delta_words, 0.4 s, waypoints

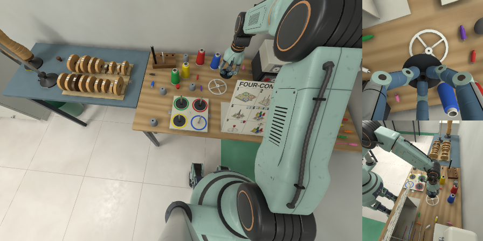R 247 592 513, 1 100 -1, -63 1 78, 13, tips 0 -14 146, 12 7 145, -14 8 146. Base. Camera 740, 0 93 36, 100 0 0

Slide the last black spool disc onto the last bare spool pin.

R left 87 up 18 near 48 ccw 18 tipleft 1 close 13t500511495i485494492m515490491
